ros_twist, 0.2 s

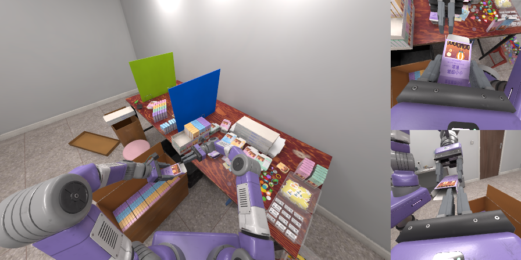R 466 77 246, -57 82 1, 82 57 0, 12. L 389 150 251, 34 -66 -67, -90 -44 -2, 62. Camera 52 2 894, 72 2 -70, 3 -100 0

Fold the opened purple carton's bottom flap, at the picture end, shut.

right_twist: {linear: {x: 0.004, y: -0.056, z: -0.009}, angular: {x: -0.01, y: -0.08, z: -0.55}}
right_gripper: {position: 0.012}
left_twist: {linear: {x: 0.000, y: 0.000, z: 0.000}, angular: {x: 0.00, y: 0.00, z: 0.00}}
left_gripper: {position: 0.057}
